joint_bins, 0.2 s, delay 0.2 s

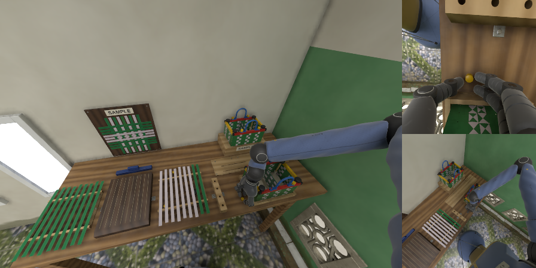R joints 88 47 -121 127 -64 -20 152, 514 -242 27, 0 0 -100, 97 24 0, 22, tips 0 -23 177, 15 21 178, -15 21 178. Torso joints 801. Base. Camera 141 -4 826, 76 3 -65, 4 -100 0

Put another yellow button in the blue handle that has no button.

127 128 128 127 128 128 127 36 128 128 128 128 128 128 128 128 128 128 128 128 128
